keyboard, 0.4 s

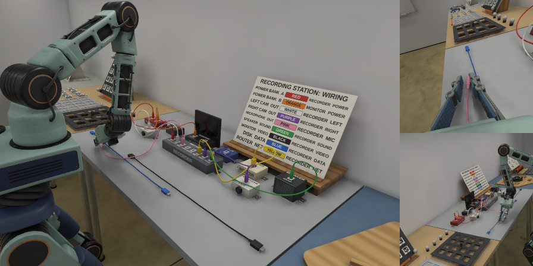R -417 502 1126, -51 56 65, 78 -2 63, 21. Base. Camera 533, 1 37 93, 100 -3 0

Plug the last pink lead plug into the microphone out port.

> f8 w1
